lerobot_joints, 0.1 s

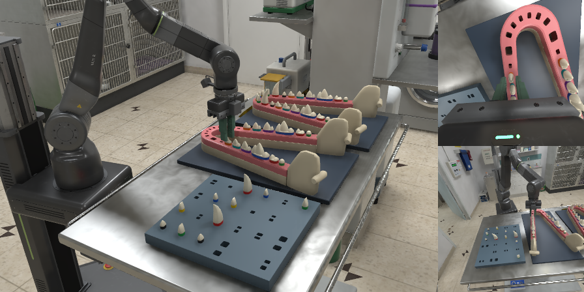R joints -30 30 90 0 59 52, 490 175 955, 0 0 -100, 37 93 0, 20. Torso joints 428. Base. Camera 907 -880 1494, -35 82 -45, 93 37 -5
{"j1.pos": -30.2, "j2.pos": 30.3, "j3.pos": 90.3, "j4.pos": -0.1, "j5.pos": 59.3, "j6.pos": 52.3, "grip.pos": 18, "t1.pos": 428.3, "forward.pos": 0.0, "left.pos": 0.0, "turn_left.pos": 0.0}

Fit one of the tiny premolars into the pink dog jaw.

{"j1.pos": -28.7, "j2.pos": 28.2, "j3.pos": 89.9, "j4.pos": -0.2, "j5.pos": 61.9, "j6.pos": 53.7, "grip.pos": 22, "t1.pos": 428.2, "forward.pos": 0.0, "left.pos": 0.0, "turn_left.pos": 0.0}
